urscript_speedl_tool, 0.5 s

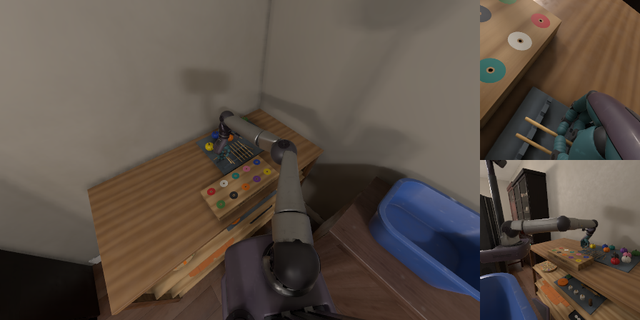R -80 712 610, 29 95 8, -76 28 -59, 0, tips 18 38 105, 19 53 108, 7 43 68, -10 41 60, -22 41 54. Base. Head -8 50. Camera 758, 0 77 64, 100 0 0

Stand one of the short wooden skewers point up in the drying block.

speedl(in_tool([0.091, 0.075, -0.049, 0.02, 0.68, 0.48]), a=5)
rq_move(255)
set_thumb([0.000, 0.000, 0.000])
set_index([0.000, 0.000, 0.000])
set_middle([0.000, 0.000, 0.000])
set_ring([0.000, 0.000, 0.000])
set_little([0.000, 0.000, 0.000])
set_base([0.000, 0.000, 0.000])
set_head([0.00, 0.00])
